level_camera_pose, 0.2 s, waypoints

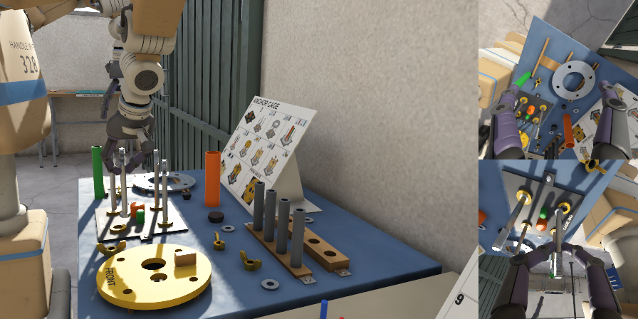R -236 219 774, -29 87 40, -81 0 -58, 5, tips 0 -10 145, 0 11 146. L -330 146 1129, 0 100 0, 61 0 79, 126, tips 0 75 146, 0 -74 147. Base. Camera 367, 1 24 97, 100 -3 0
R441555444471587540419500442005t500500500i500500500 L418537532500600500561500579126t500500500i500500500 B500500500

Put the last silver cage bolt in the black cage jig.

R436557444471587540419500441000t500519490i500471484 L418537532500600500562500578126
